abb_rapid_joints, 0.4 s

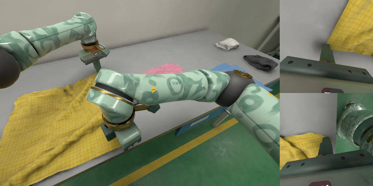R joints 99 3 -81 115 -142 127 121, 382 47 158, -1 1 -100, -83 -56 0, 0. L joints 113 19 -96 48 125 -104 105, 728 210 158, 5 3 -100, -69 72 -2, 0. Torso joints 125. Base. Head 0 48. Camera 251 0 516, 67 0 -74, 0 -100 0
T_ROB_R: MoveAbsJ [99.0,3.2,-80.6,114.7,-141.6,127.0,120.9], vmax, fine, tool0;
T_ROB_R: g_MoveTo 0.0;
T_ROB_L: MoveAbsJ [113.0,18.9,-96.1,47.5,124.9,-103.6,104.7], vmax, fine, tool0;
T_ROB_L: g_MoveTo 0.0;
Set_torso [125.4];
Set_base [0.0,0.0,0.0];
Set_head [0.0,48.1];

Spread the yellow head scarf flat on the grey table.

T_ROB_R: MoveAbsJ [100.4,3.1,-79.3,114.9,-140.2,128.1,120.7], vmax, fine, tool0;
T_ROB_L: MoveAbsJ [114.2,19.2,-95.8,48.1,125.7,-105.0,105.7], vmax, fine, tool0;
Set_base [0.1,-0.2,0.0];
